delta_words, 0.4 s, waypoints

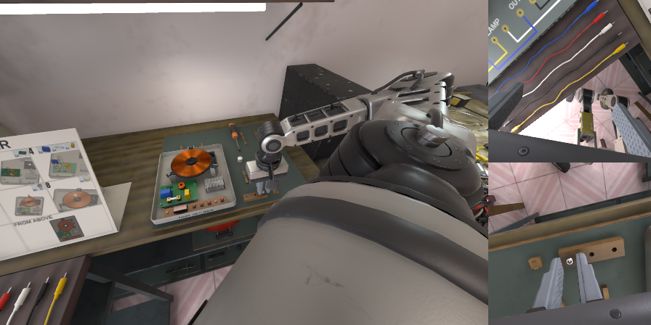R 64 439 315, 0 100 0, -97 0 -26, 18. L -468 203 -91, 0 100 0, 62 0 79, 110. Base. Head -52 45. Camera 1284, 0 71 71, 100 0 0

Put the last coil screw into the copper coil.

R down 5 L right 0
